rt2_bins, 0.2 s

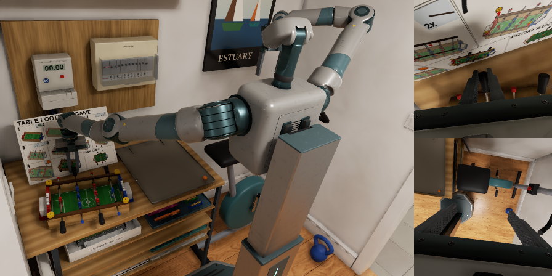R 462 -387 1376, 0 0 -100, 0 -100 0, 128. L 690 544 888, -10 2 -99, -18 -98 0, 20. Base. Camera -569 806 1903, 65 -54 -53, -57 -81 14

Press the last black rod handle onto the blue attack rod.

0 128 128 128 128 128 128 0 124 129 128 128 128 128 254 128 128 128
